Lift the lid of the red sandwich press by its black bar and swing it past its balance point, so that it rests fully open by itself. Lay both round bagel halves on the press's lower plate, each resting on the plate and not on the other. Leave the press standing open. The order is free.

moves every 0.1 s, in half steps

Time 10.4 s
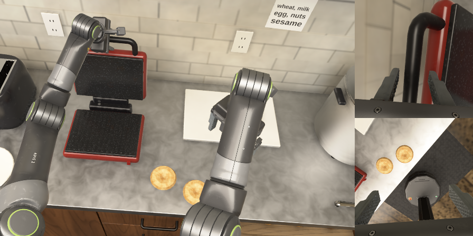C555 R542671353500600500567500426110e521643287 L452697474521576562496564423046e414694383

L494472474
L493458454
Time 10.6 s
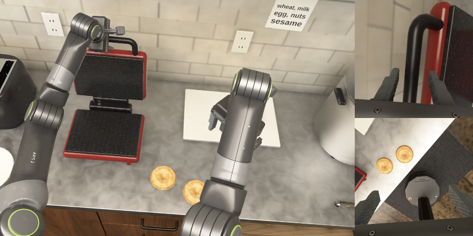C555 R542671353500600499567500426110e521643287 L452695472521576562496564423046e412694383

L499454436500500500516
Re498500500 L520472420
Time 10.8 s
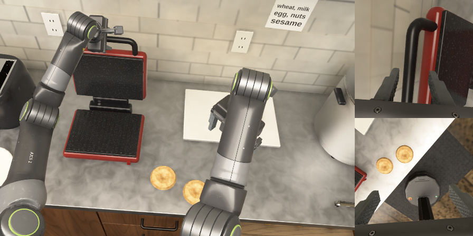C555 R542671353500600499567500426110e521643287 L452690465521576562496564423046e408693382

L542494411498500500525
L552518410494500500500
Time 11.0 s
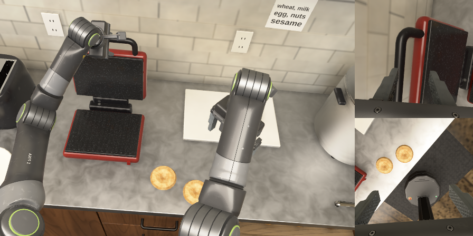C555 R542671353500600499567500426110e521642287 L456689456521576562496564423055e407696382

L554536416490500501521
L550550420486500501500
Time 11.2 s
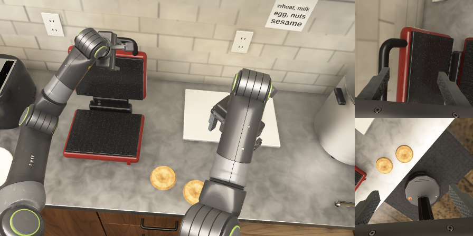C555 R542671353500600499567500426110e521642287 L462693447520578560496562421076e408700381

L547560422484502499505
L545564427484504497500
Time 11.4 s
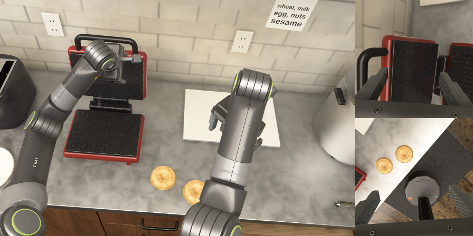C555 R543671353500600499567500426110e521643287 L467700439521581555495557418081e410705380

L545566429483504493504
L545568429481504491500
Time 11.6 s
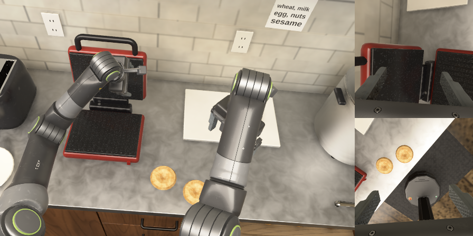C555 R542671353500600499567500426110e521643287 L472707431523584550496552415085e412710379

L545568429481506491504
L547568428481506491500
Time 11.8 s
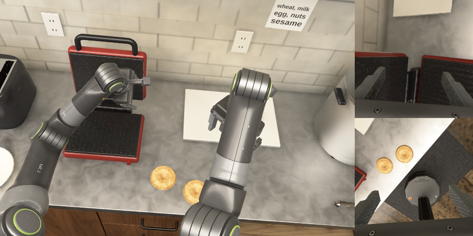C555 R542671353500600499567500426110e521643287 L477715423527586543495546411089e413716377

L545568429481504491505
L545566429479504491500
